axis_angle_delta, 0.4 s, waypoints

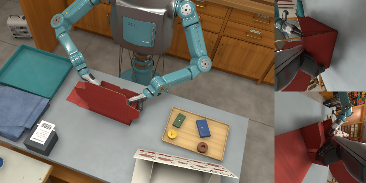R 560 -131 52, 57 2 -82, -2 100 0, 0, tips 14 40 124, 22 52 125, 5 53 125. L 595 117 37, 79 6 -61, -2 100 8, 7, tips 15 -39 120, 21 -61 123, 4 -61 123. Base. Camera 1305 331 1337, -55 -15 -82, -31 95 3

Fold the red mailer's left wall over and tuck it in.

right position: 0.1 0.0 -0.4; rotation: -0.69 0.65 -0.33 0.2; gripper: 0.0; thumb: 0.4 2.1 -0.9; index: -0.2 -1.4 -0.6; middle: 0.0 -0.7 -0.3
left position: -0.2 -0.1 -0.5; rotation: 0.09 0.99 0.05 1.4; gripper: 0.0; thumb: 0.5 -2.0 -0.7; index: -0.1 1.5 -0.5; middle: 0.0 1.3 -0.3
base: 0.0 0.0 0.0
